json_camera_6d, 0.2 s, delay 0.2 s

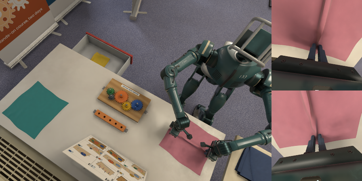R 250 270 1152, -5 43 90, -56 73 -39, 11. L 455 395 1106, -7 42 90, 55 -74 39, 10. Base. Camera 1955, 6 -43 -90
{"right": {"position": [0.250, 0.270, 1.152], "rotation": [0.827, 0.525, -0.202, -0.560, 0.733, -0.386], "gripper": 0.011}, "left": {"position": [0.455, 0.395, 1.106], "rotation": [-0.830, -0.527, 0.185, 0.554, -0.737, 0.388], "gripper": 0.010}, "base": [0.000, 0.000, 0.000]}

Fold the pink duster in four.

{"right": {"position": [0.255, 0.263, 1.154], "rotation": [0.827, 0.525, -0.199, -0.557, 0.724, -0.406], "gripper": 0.030}, "left": {"position": [0.452, 0.399, 1.103], "rotation": [-0.830, -0.525, 0.188, 0.555, -0.747, 0.366], "gripper": 0.018}, "base": [0.000, 0.000, 0.000]}
